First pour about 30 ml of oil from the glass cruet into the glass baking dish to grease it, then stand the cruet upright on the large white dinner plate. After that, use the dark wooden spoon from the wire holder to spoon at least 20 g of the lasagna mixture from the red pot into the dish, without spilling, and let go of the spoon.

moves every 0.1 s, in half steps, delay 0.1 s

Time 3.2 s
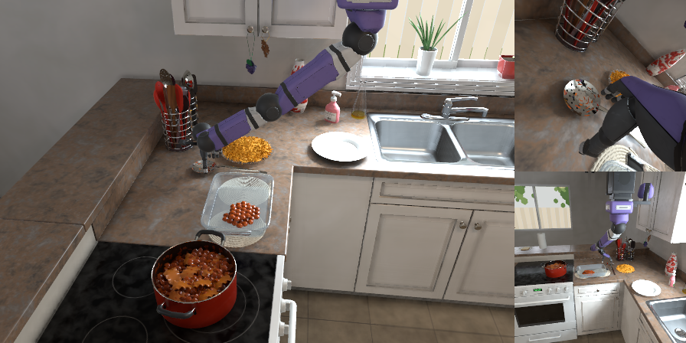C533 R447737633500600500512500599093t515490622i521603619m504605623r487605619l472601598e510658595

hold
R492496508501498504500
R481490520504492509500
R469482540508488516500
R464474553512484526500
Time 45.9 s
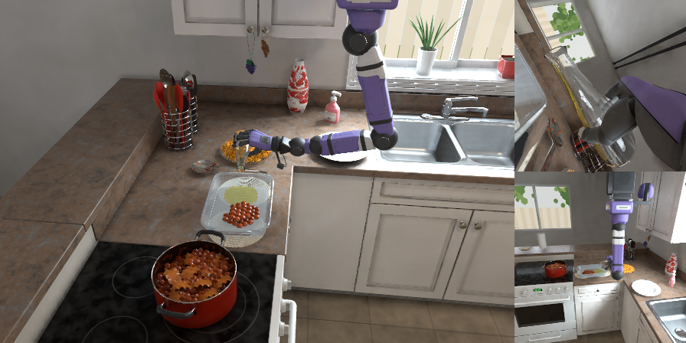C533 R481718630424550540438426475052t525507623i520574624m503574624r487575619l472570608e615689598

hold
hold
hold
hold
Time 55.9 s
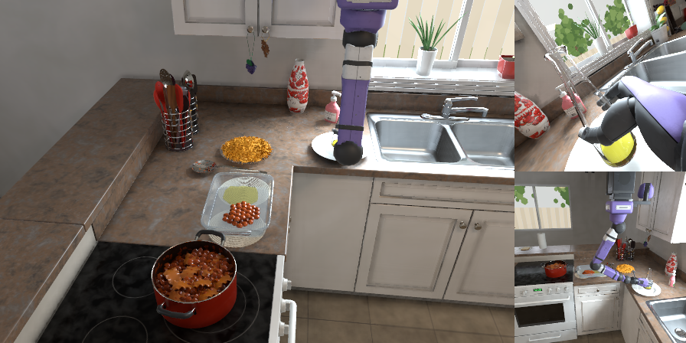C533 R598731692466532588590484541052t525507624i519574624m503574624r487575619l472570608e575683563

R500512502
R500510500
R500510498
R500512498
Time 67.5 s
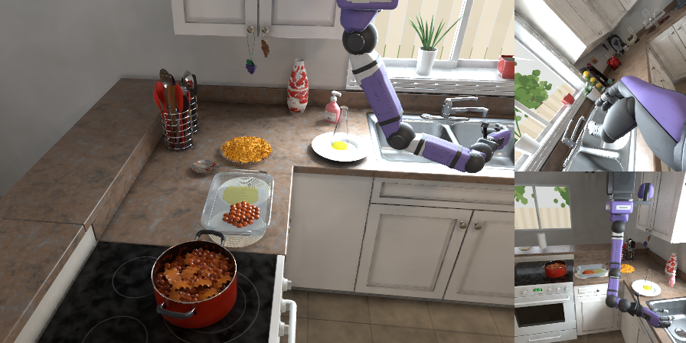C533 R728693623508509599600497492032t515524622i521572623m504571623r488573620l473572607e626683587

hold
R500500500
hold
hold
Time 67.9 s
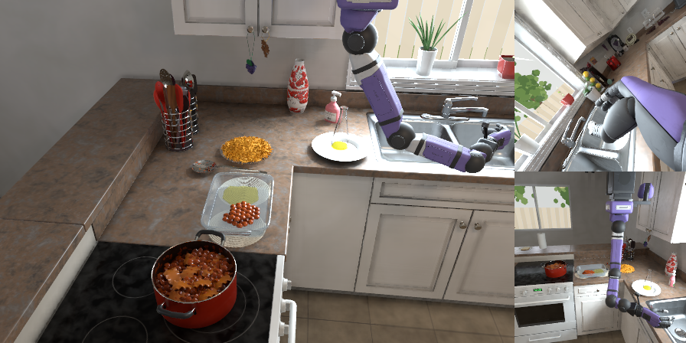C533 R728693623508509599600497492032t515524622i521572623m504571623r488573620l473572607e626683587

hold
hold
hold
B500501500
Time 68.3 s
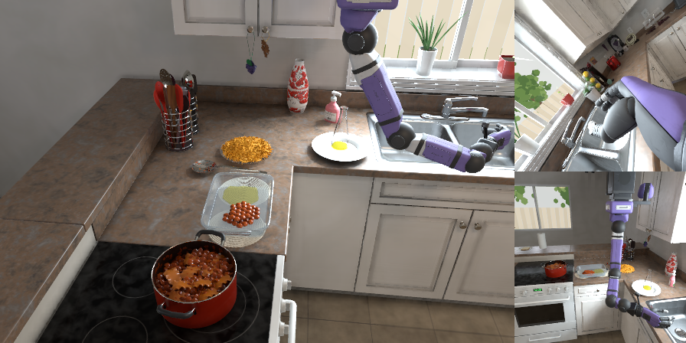C533 R728693623508509599600497492032t515524622i521572623m504571623r488573620l473572607e626683587

B500503500
B500507500
B500512500
B500516500
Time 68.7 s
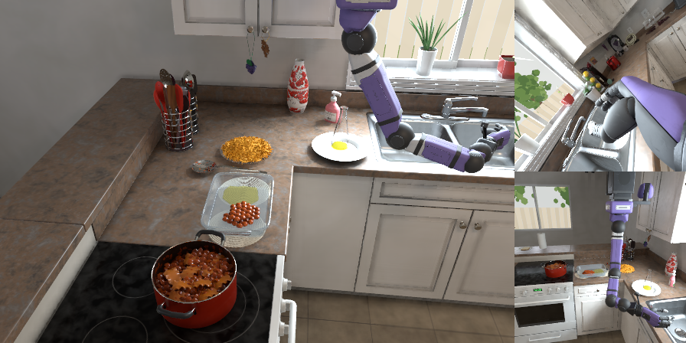C533 R727693623508509599600497492032t515524622i521572623m504571623r488573620l473572607e625683588

B500520500
B500524501
B500528501
B500532501
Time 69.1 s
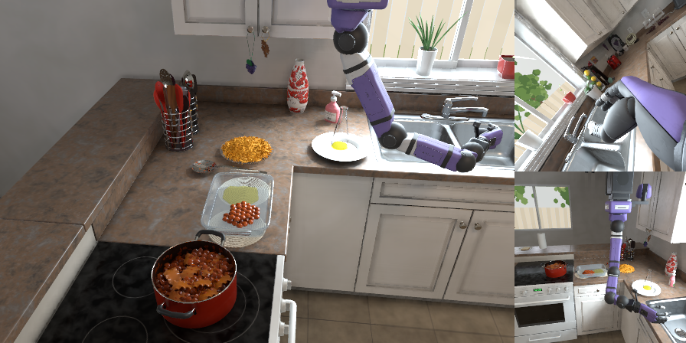C533 R719693624508509599600497492032t515524622i521572623m504571623r488573620l473572607e617683588

B501536500
B501540500
B500543501
B500546501
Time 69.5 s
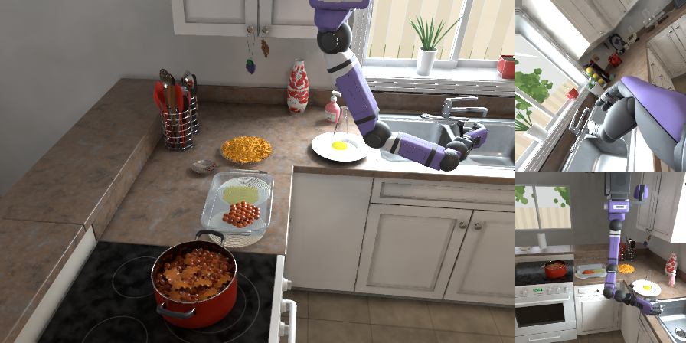C533 R705693626508509599600497492032t515524622i521572623m504571623r488573620l473572607e603683590

B501550501
B501553500
B500557501
B500559501
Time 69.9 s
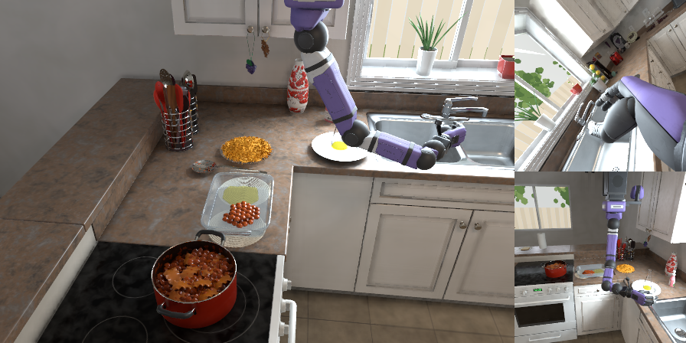C533 R685693629508509599600497492032t515524622i521572623m504571623r488573620l473572607e583683593

B501562501
B501565501
B501567501
B501570501
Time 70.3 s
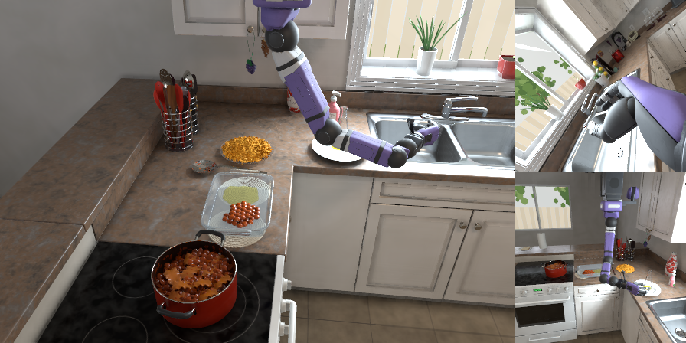C533 R661693632508509599600497493032t515524622i521572623m504571623r488573620l473572607e559683596

B501571501
B501574501
B501575501
B501577501
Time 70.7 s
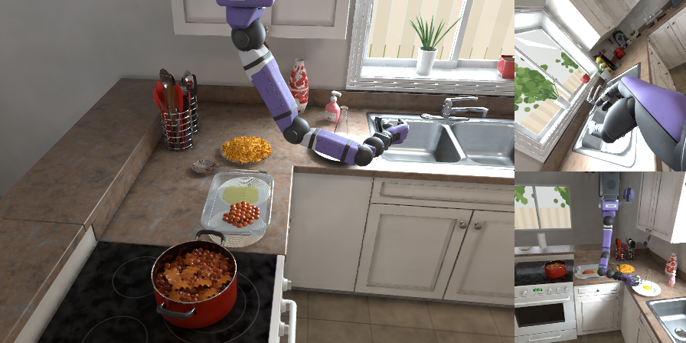C533 R632693636507509599600497493032t515524622i521572623m504571623r488573620l473572607e530683599

B501578501
B502580501
B502581502
B501581502
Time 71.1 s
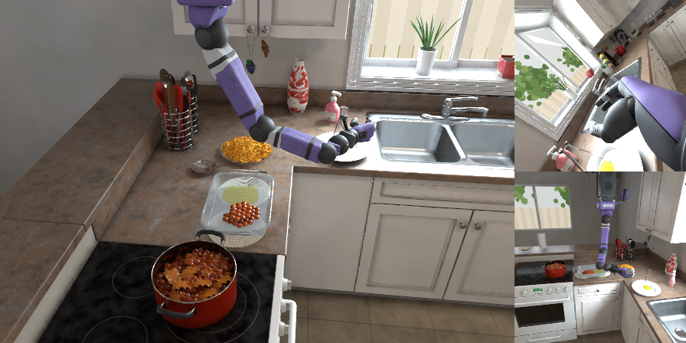C533 R601693640507509599600497493032t515524622i521572623m504571623r488573620l473572607e499683603

B501581501
B502582501
B502582501
B502582501
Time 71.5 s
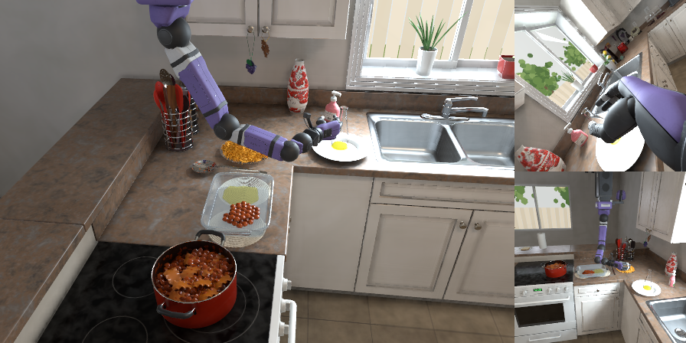C533 R568693645507509599600497494032t515524622i521572623m504571623r488573620l473572607e466683607

B502582501
B502581502
B502580502
B502579501
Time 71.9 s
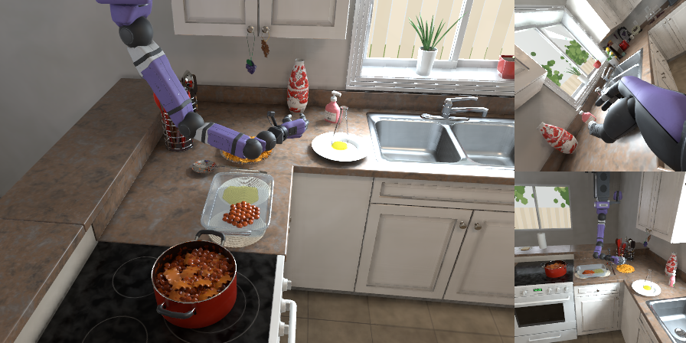C533 R539693649506509599600497494032t515524622i521572623m504571623r488573620l473572607e433683612

B502579501
B502577501
B503575501
B503573501
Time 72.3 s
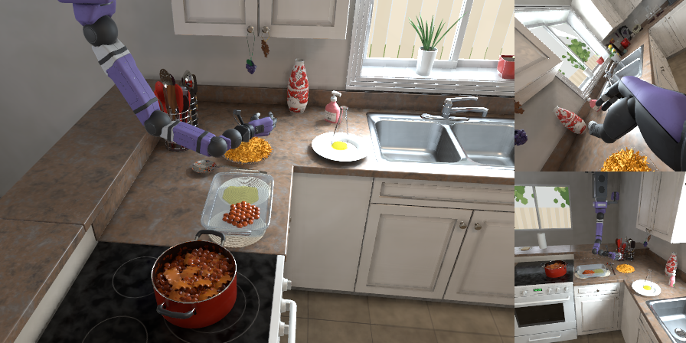C533 R503693654506509599600497494032t515524622i521572623m504571623r488573620l473572607e402683616

B502572501
B502570501
B502567501
B502564501
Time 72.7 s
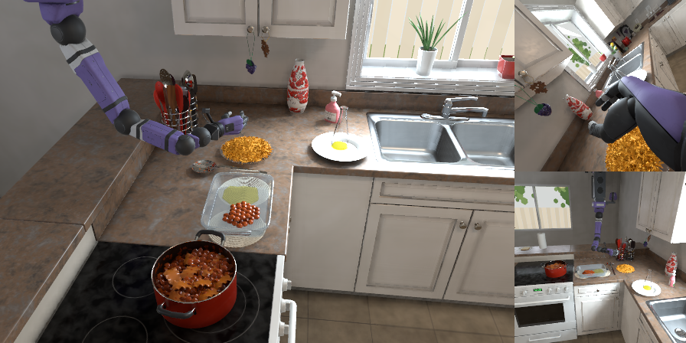C533 R474693657506509599600497494032t515524622i521572623m504571623r488573620l473572607e373683619

B502562501
B502560501
B502557501
B502553501
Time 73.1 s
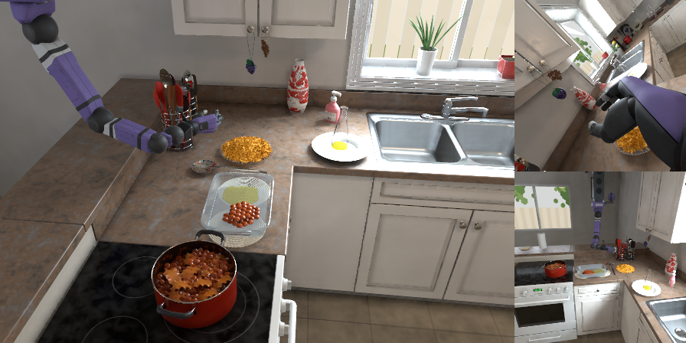C533 R449693661505509599600497495032t515524622i521572623m504571623r488573620l473572607e348683622

B502549501
B502546501
B502543500
B501539500
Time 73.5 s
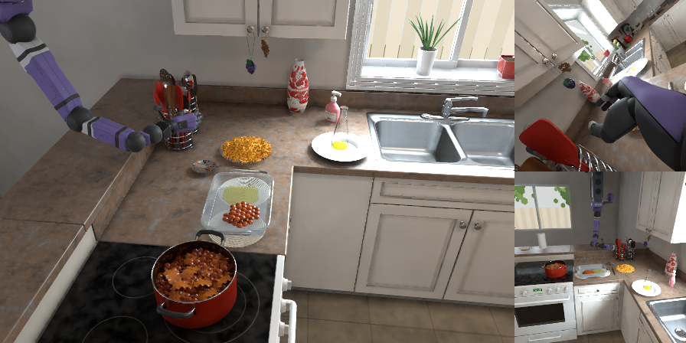C533 R428693664505509599600497495032t515524622i521572623m504571623r488573620l473572607e328683625

B501536500
B501532501
B501528501
B501524501
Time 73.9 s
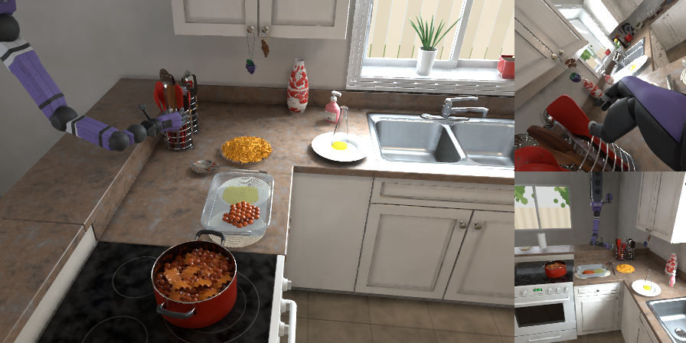C533 R414693666505509599600497495032t515524622i521572623m504571623r488573620l473572607e313683627

B501520500
B501516500
B501511500
B500507500
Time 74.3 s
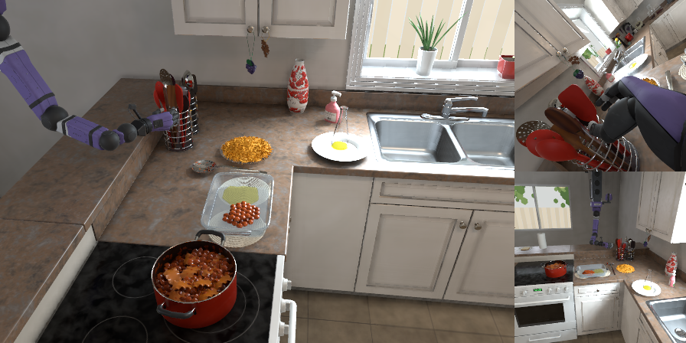C533 R405693667505509599600497495032t515524622i521572623m504571623r488573620l473572607e304683628

hold
hold
hold
hold
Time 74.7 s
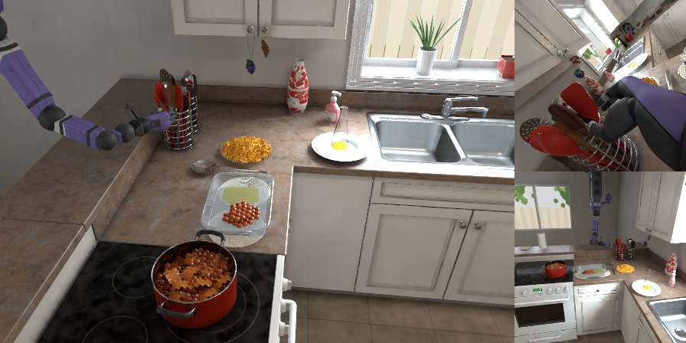C533 R403693667505509599600497495032t515524622i521572623m504571623r488573620l473572607e302683628

hold
hold
hold
hold
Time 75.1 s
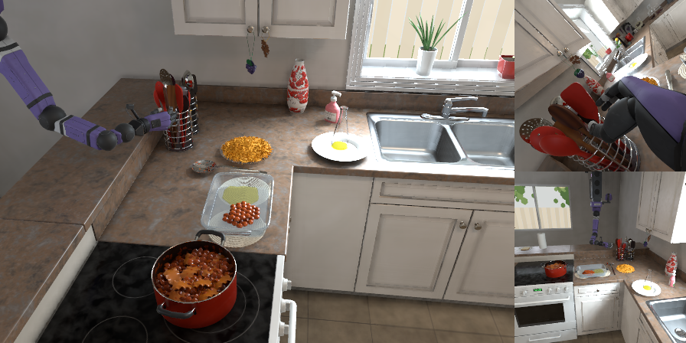C533 R403693667505509599600497495032t515524622i521572623m504571623r488573620l473572607e303683628

hold
hold
hold
hold
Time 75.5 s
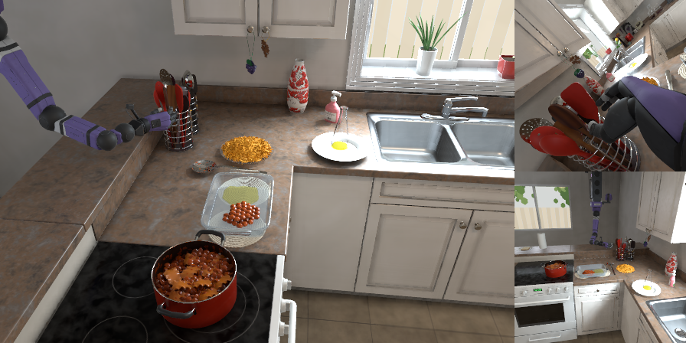C533 R403693667505509599600497495032t515524622i521572623m504571623r488573620l473572607e303683628

hold
hold
hold
hold
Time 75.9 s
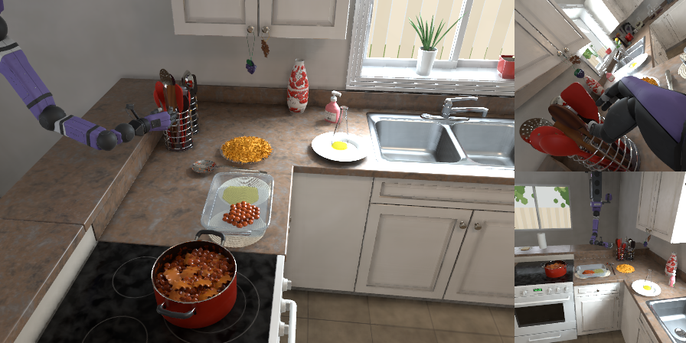C533 R403693667505509599600497495032t515524622i521572623m504571623r488573620l473572607e302683628

hold
hold
hold
hold
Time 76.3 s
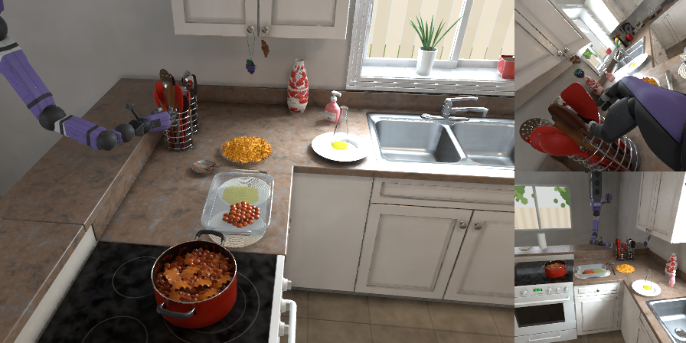C533 R403693667505509599600497495032t515524622i521572623m504571623r488573620l473572607e302683628

hold
hold
hold
hold
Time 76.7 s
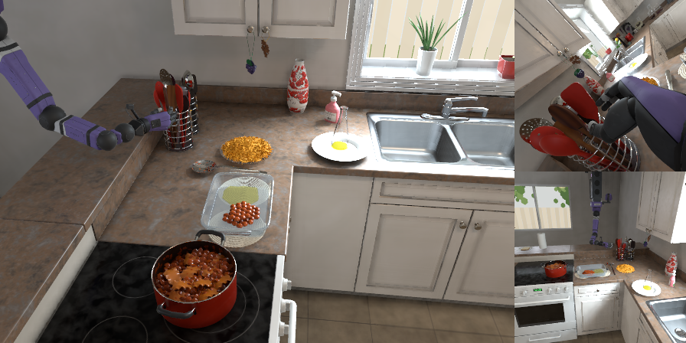C533 R403693667505509599600497495032t515524622i521572623m504571623r488573620l473572607e302683628

hold
hold
hold
hold
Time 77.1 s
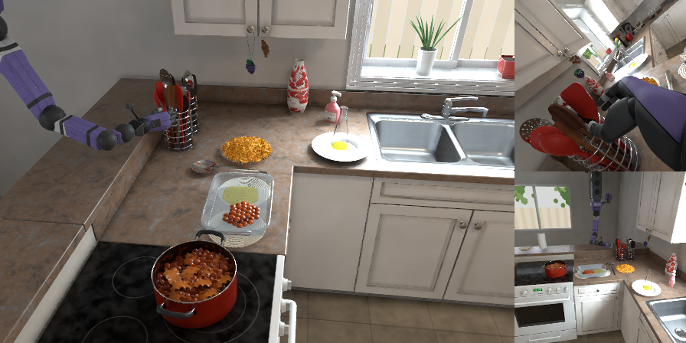C533 R403693667505509599600497495032t515524622i521572623m504571623r488573620l473572607e302683628

hold
hold
hold
hold
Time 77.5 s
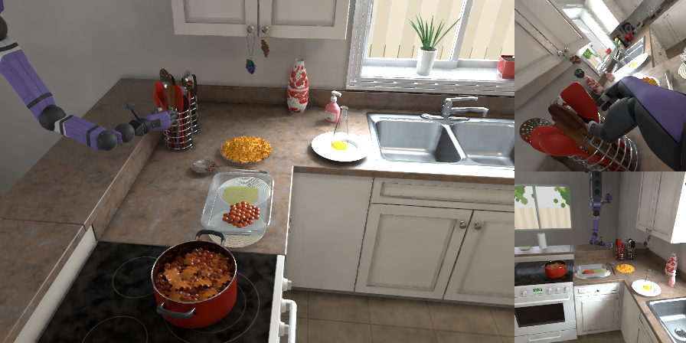C533 R403693667505509599600497495032t515524622i521572623m504571623r488573620l473572607e302683628

hold
hold
hold
hold
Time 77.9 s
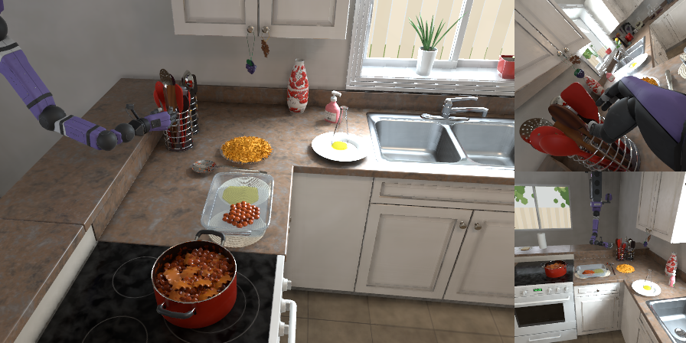C533 R403693667505509599600497495032t515524622i521572623m504571623r488573620l473572607e302683628

hold
hold
hold
hold
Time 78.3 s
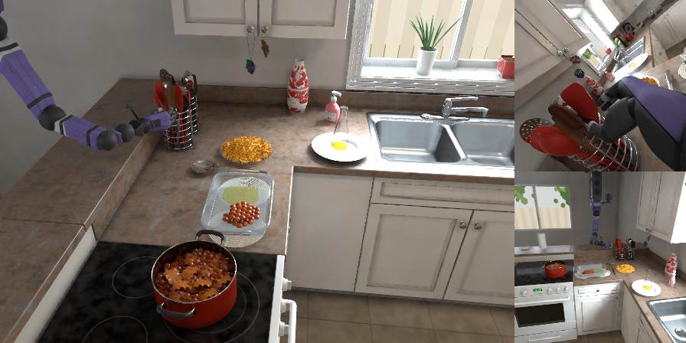C533 R403693667505509599600497495032t515524622i521572623m504571623r488573620l473572607e302683628

hold
hold
hold
hold
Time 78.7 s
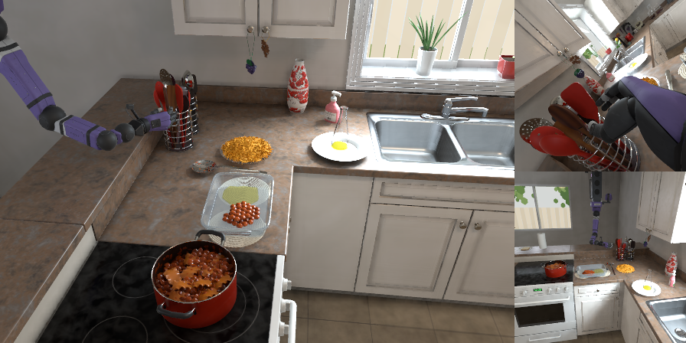C533 R403693667505509599600497495032t515524622i521572623m504571623r488573620l473572607e302683628

hold
hold
hold
hold
